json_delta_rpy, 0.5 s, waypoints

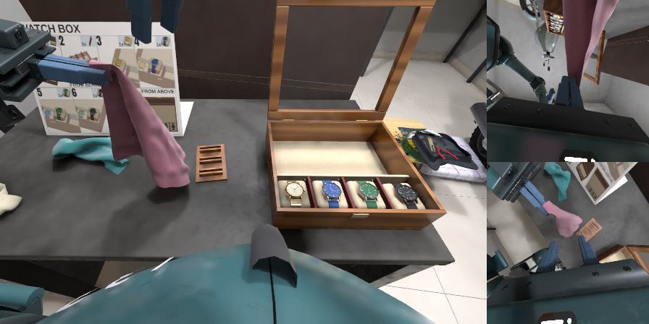R 387 142 350, 8 38 -92, 95 -31 -5, 40. L 374 244 288, 20 -95 -24, 98 20 1, 2. Base. Head 6 49. Camera 107 8 428, 66 7 -75, 10 -100 0

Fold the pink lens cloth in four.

{"right": {"position": {"x": -2.5, "y": 6.5, "z": -46.9}, "rotation": {"roll": 9.4, "pitch": -3.2, "yaw": 1.4}}, "left": {"position": {"x": 3.9, "y": 10.1, "z": 21.2}, "rotation": {"roll": 17.0, "pitch": 3.0, "yaw": -1.2}, "grip": 0.00}, "base": {"forward": -0.1, "left": 0.0, "turn_left": 0.0}, "head": {"pan": 0.1, "tilt": 0.0}}
